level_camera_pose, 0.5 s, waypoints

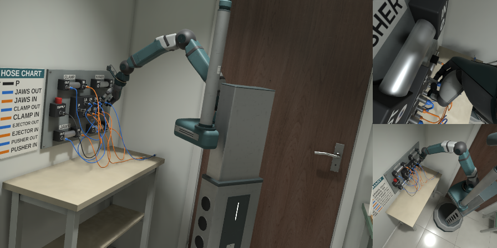R -400 310 1973, -61 70 -37, 28 62 73, 0, tips 17 35 106, 18 57 108, 6 42 72. Base. Camera 602, 3 18 98, 99 -15 0
R400578743439570463528562573000t500500500i500500500m500500500 B500500500

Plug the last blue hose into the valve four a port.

R398578744439571464528562573000t504521488i504482488m500500495
